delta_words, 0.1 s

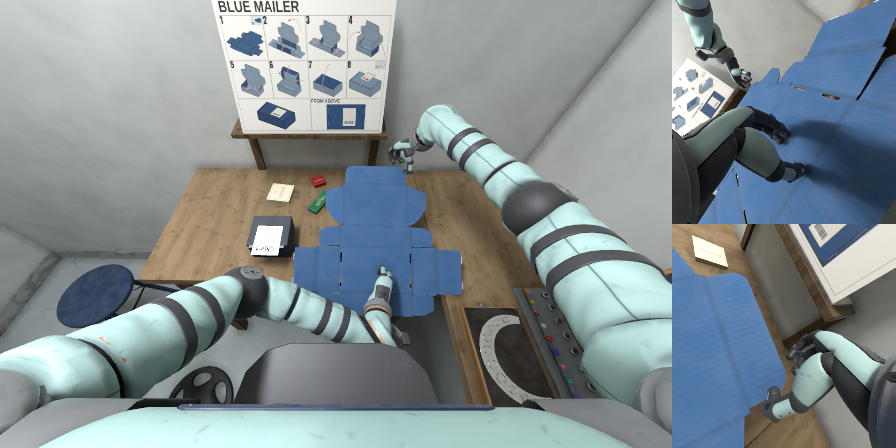R 194 489 572, 5 99 -12, -44 13 89, 29, tips 13 11 91, 13 68 91, 5 36 63. L 126 647 268, 2 86 51, -28 49 -82, 40, tips 12 -13 104, 19 -66 105, 4 -66 105. Base. Head 0 52. Camera 661, 0 80 59, 100 0 0

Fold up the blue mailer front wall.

R right 2 down 12 tipaway 0 open 1t500500500i500500500m500500500 L left 1 down 8 away 5 tipaway 0 open 2t503503501i498501500m500501501 B500500500
